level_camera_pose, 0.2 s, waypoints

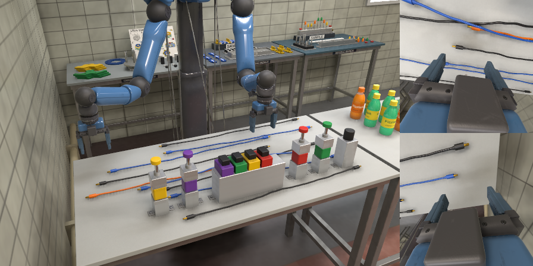R -440 649 1119, 0 100 0, -94 0 -34, 94. L 266 647 1272, 0 100 0, -94 0 -34, 94. Base. Camera 1629, -1 47 88, 100 2 0
R390662530500600500406500466094 L567662568500600500406500466094 B500500500

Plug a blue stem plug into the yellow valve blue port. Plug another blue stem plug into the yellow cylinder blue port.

B527470502
